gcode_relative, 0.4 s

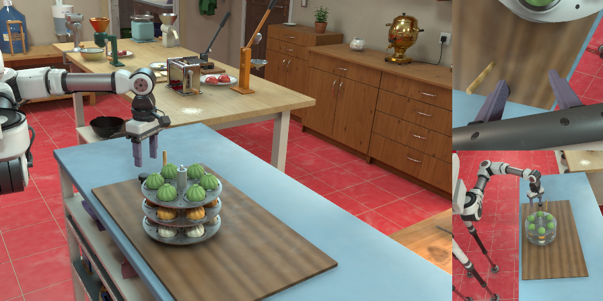R 652 142 152, 0 -1 -100, -92 -40 1, 60. Base. Camera 68 -922 706, 58 71 -40, 78 -62 4

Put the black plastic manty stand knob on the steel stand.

G91 G1 X35.1 Y74.3 Z-48.1 A0.0 B0.3 C26.9 S59.8
